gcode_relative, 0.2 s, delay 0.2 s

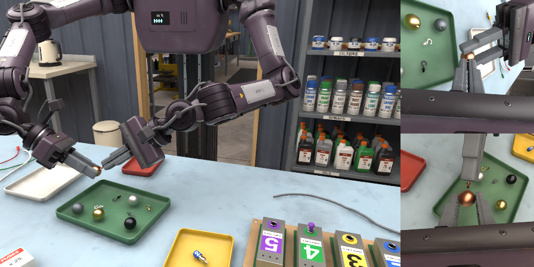R 535 -39 76, -22 78 -59, 87 43 25, 24. L 521 -4 94, 29 -79 -54, -26 -61 75, 2. Base. Camera 1020 379 407, -88 -29 -37, -31 95 0

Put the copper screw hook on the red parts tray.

T1 G91 G1 X0.0 Y0.0 Z0.0 A0.0 B0.0 C0.0 S0.2
T2 G91 G1 X-1.6 Y2.8 Z2.0 A0.3 B-0.3 C-0.2 S0.0
